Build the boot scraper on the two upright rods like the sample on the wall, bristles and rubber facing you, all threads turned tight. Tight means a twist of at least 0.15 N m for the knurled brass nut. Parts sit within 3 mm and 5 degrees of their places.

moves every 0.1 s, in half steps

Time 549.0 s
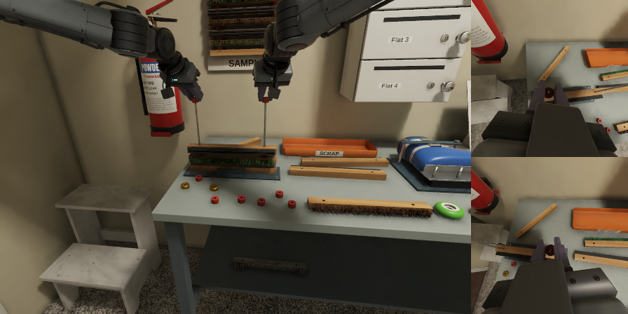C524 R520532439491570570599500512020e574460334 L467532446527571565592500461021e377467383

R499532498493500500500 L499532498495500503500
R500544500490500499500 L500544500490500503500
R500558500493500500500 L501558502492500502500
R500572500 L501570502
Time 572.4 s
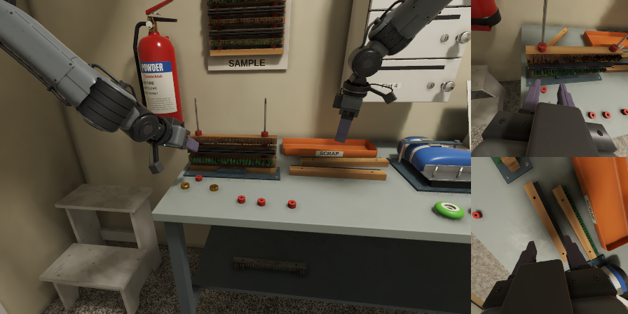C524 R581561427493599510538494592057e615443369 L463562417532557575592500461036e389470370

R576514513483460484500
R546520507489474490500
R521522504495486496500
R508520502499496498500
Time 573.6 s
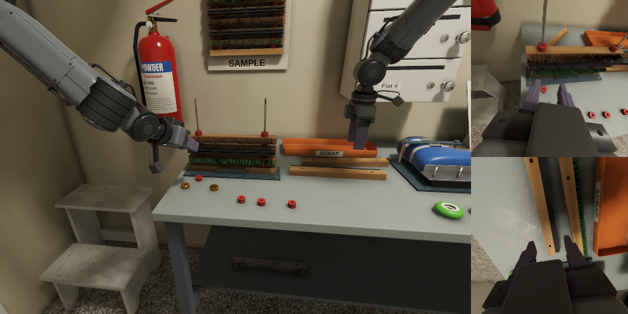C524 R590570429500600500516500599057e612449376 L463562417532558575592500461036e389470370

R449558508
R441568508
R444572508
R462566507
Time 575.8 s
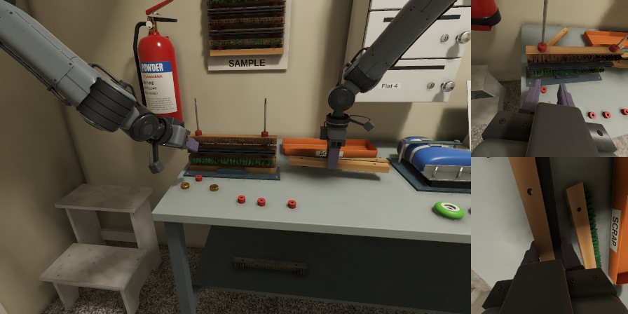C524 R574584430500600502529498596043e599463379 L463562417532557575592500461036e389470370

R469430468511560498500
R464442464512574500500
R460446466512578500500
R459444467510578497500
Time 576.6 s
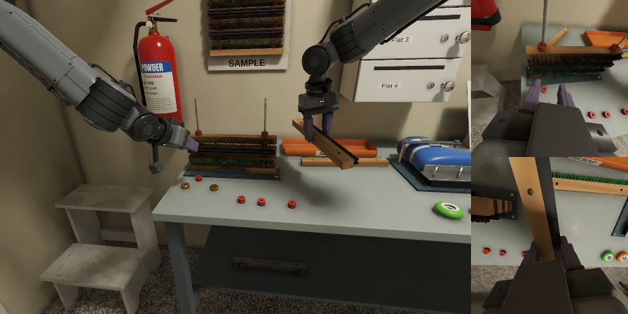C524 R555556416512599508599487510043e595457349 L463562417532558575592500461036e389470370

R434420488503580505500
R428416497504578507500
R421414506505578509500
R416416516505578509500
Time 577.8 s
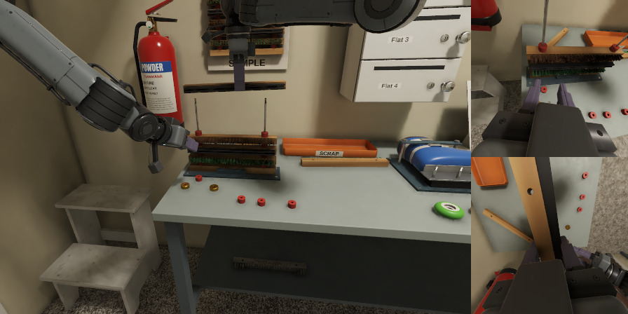C524 R500524435501600500494500400043e566479372 L463562417532557575592500461036e389469370

R469512521502522503500e471510518
R487516510501510502500
R497514502
R500508500
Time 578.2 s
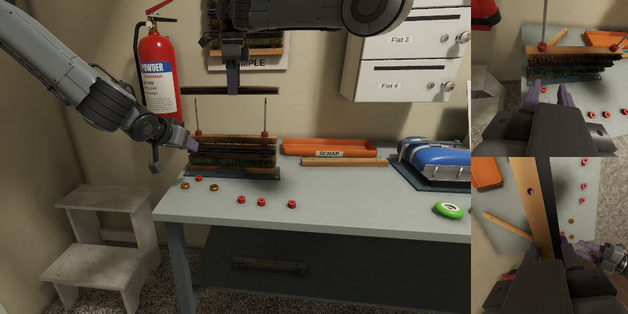C524 R497527437500600500486500401043e561481374 L463562417532558575592500461036e389469370

hold
hold
R500500500
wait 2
R500506500
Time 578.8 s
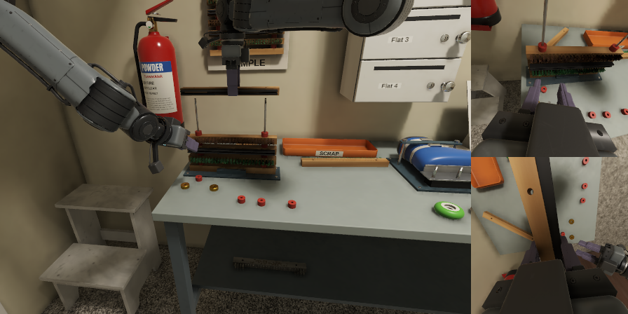C524 R497528437500600500487500401043e561480374 L463562417532558575592500461036e389469370

R502514499
R502516499
R500516500
R499514503495500496500
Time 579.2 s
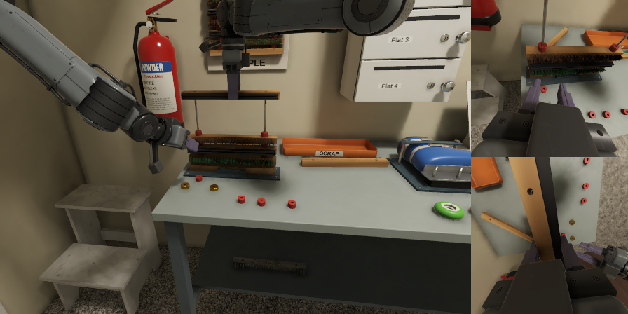C524 R497531437500600500487500401043e561480373 L463562417532558575592500461036e389469370

R498510504491500494500
R498510504493500497500
R499512503
R499514503
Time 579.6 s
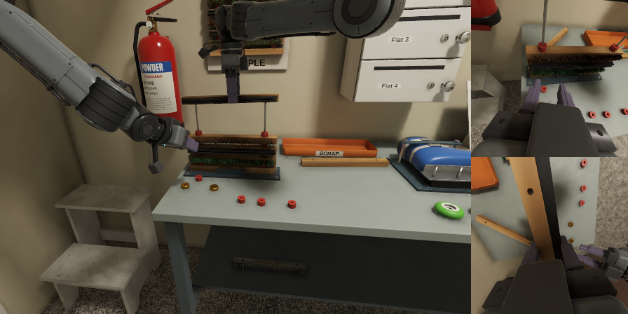C524 R497534437503600495486496401043e558481375 L463562417532558575592500461036e389469370

R499512503
R499508503
hold
hold
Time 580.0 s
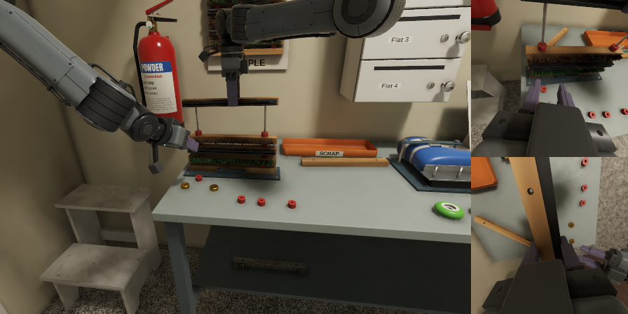C524 R497536437502600495486496401043e557481374 L463562417532558575592500461036e389469370

hold
R501518502504500502500
R500538500508500505500
R502552499508500505500
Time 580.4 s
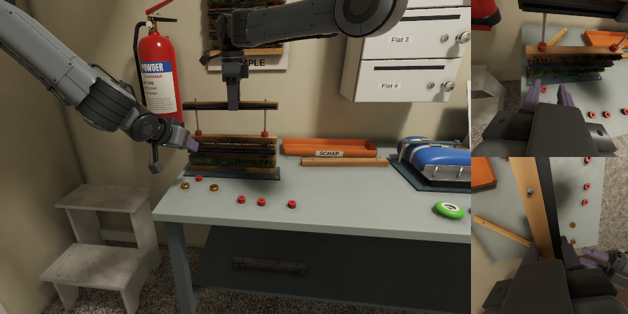C524 R497540437501600498486498401044e558481372 L463562417532558575592500461036e389469370

R502556499
R499560498
R500560500
R500546500
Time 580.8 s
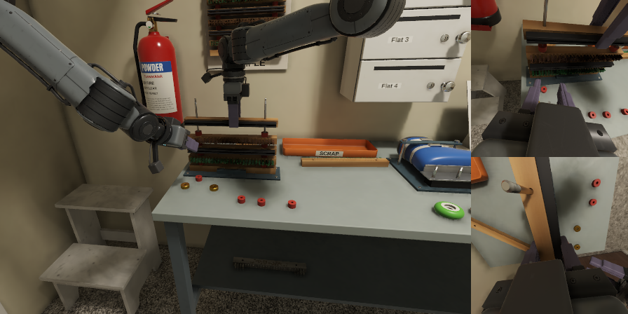C524 R497554437500600499486499401044e554481370 L463562417532558575592500461036e389469370

R500530500501500502514
R500514500
hold
hold
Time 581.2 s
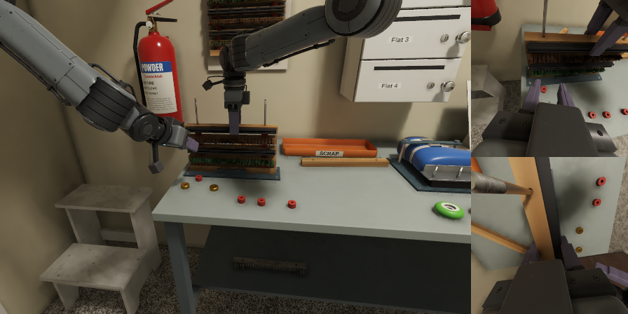C524 R497558437500600500486500401047e552481369 L463562417532558575592500461036e389469370

hold
hold
R500500500
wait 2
R500480500 L514510492497508502500
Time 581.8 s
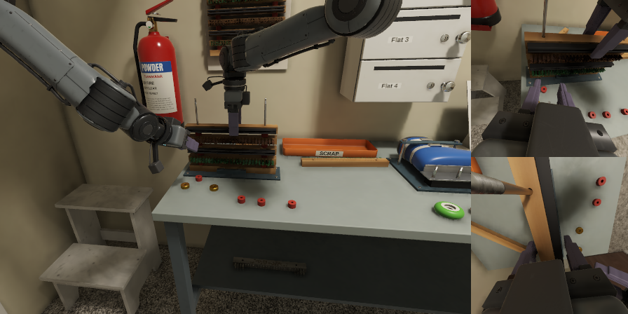C524 R497558437499600500486500401058e552481369 L463562417532558575592500461036e389469370

R505460497502496499478 L533520482493516504500
R524454485504480500500 L554532469491526505500e515514521
R547458469507462500500 L572544456489532505500e525520525
R569466451510444501500 L579552449488532507500e543524516
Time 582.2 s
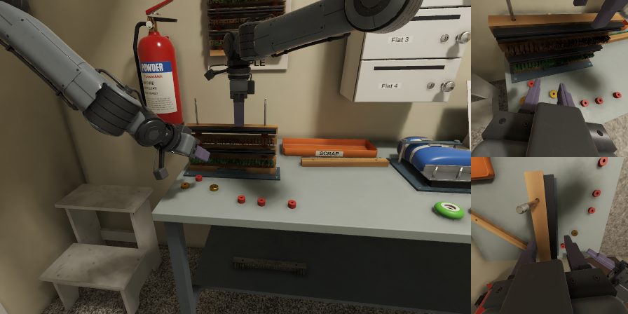C524 R502548434499600503501503400056e562479365 L474569411543563565583500445036e392472374

R584476442514432503500 L583554445489528509500e557524510
R588488437515426502500 L583550445489528509500
R583500436515424502500e586428426 L576544451491528508500
R575516443519426500500e610424473 L556536466493524507500
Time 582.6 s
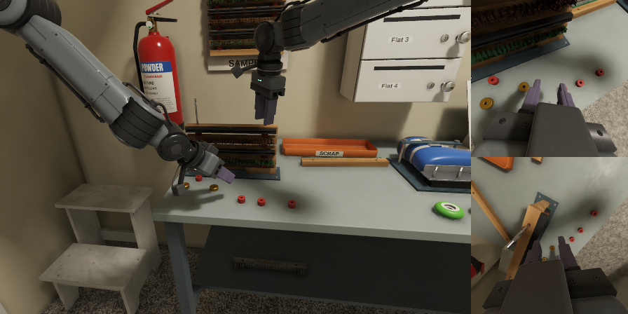C524 R520545420493599513553514416036e580466347 L492579399551570550570501428036e405477376

R567536445521426496500e618426513 L541526475493518507500
R556564450525430492500e587446527 L528516481494514506500
R544586452532436487500 L519510489497508502500
R532594448538442482500 L507508493498504501500
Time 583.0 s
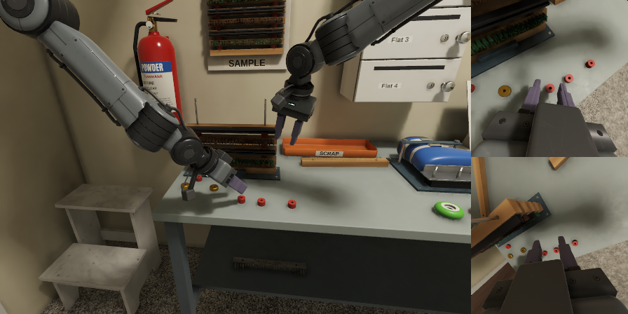C524 R533558409489596527589522459036e599454350 L499584395553574542562500421036e411479378

R521590443540446478500 L506504494498504501500
R508584436543454474500
R500574434543462474500
R495556442536470478500
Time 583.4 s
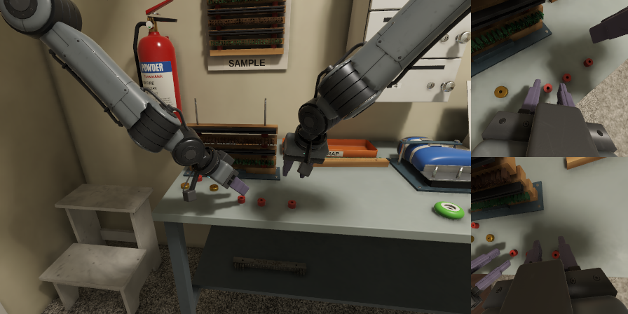C524 R536577395492585552599511499036e588460346 L500584394553574540560500420036e411479378

R495540456528480485500
R497526472523488491500
R495518477515492493500
R496510486508496498500
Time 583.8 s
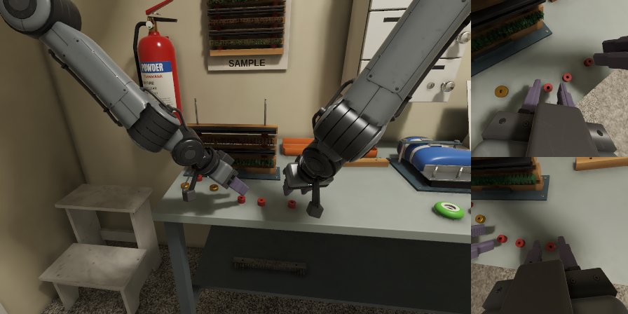C524 R535583387492576565599501512036e576465343 L500584394553575540560500420036e411479378

R499506494504498500500
R502502499502500499500
hold
R500500500
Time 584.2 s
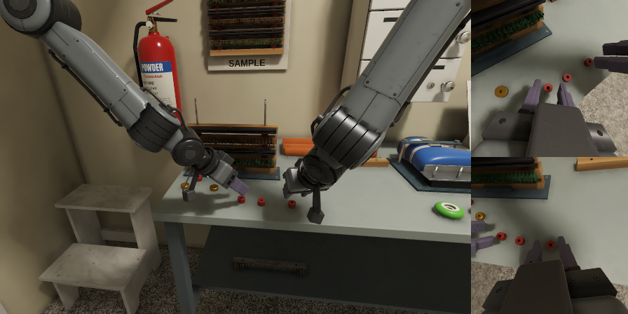C524 R535584387492574566599500513036e575466343 L500584394553574540560500420036e411479378

hold
R498502501 L501502502
R498512508 L508512505
R497522518 L512522509
R498528520 L513526511
